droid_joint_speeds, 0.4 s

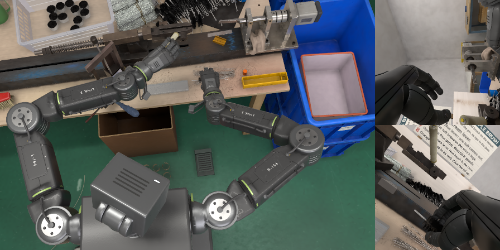R joints 93 64 -111 124 8 -55 97, 578 -235 852, 49 8 -87, 87 -1 49, 14, tips 13 25 104, 18 51 105, 3 51 105, -11 52 102, -24 47 92. L joints 95 23 -92 102 10 -31 37, 610 -128 1024, 85 -26 -46, 1 88 -48, 26, tips 13 -20 104, 18 -59 105, 3 -59 105, -10 -59 102, -23 -61 92. Torso joints 591. Base. Camera 0 -175 1983, 34 1 -94, -8 -100 -4

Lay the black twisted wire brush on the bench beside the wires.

[0.07, -0.15, -0.20, -0.21, 0.44, 0.14, -0.18, 1.00, 0.000, 0.000, 0.000, 0.000, 0.000, 0.000, 0.000, 0.000, 0.000, 0.000, 0.000, 0.000, 0.000, 0.000, 0.000, 0.01, 0.00, -0.01, 0.00, 0.00, 0.00, 0.01, 0.68, 0.000, 0.000, 0.000, 0.000, 0.000, 0.000, 0.000, 0.000, 0.000, 0.000, 0.000, 0.000, 0.000, 0.000, 0.000, 0.000, 0.000, 0.000, 0.000]
